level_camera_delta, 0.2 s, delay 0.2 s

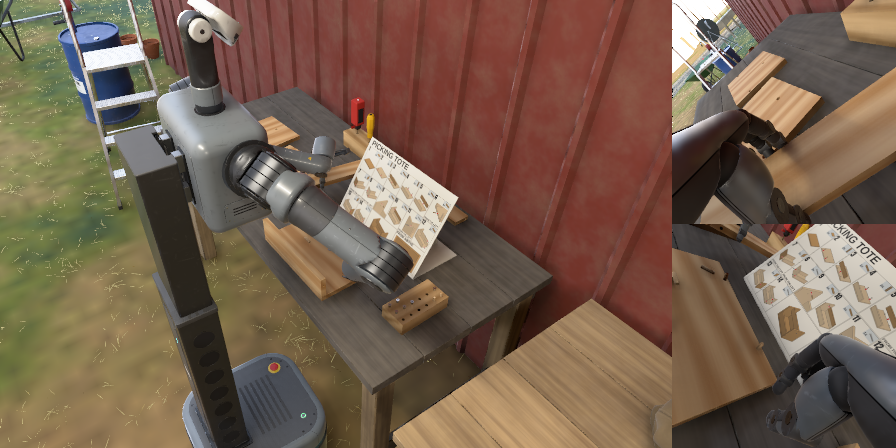R 77 1173 1155, 1 100 3, 33 -3 94, 7, tips 17 30 124, 25 63 125, 6 44 75, -13 40 67. L -88 1191 1634, 1 100 0, 48 0 -88, 68, tips 15 -5 124, 27 -89 125, 6 -90 125, -16 -90 121. Base. Camera 2048, -1 66 76, 100 1 0

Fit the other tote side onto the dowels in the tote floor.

R500500500500500500501t501500500i501501500m500500499r500500500 L485497498500500500485t507443483i497534495m500521496r501510500 B500500500
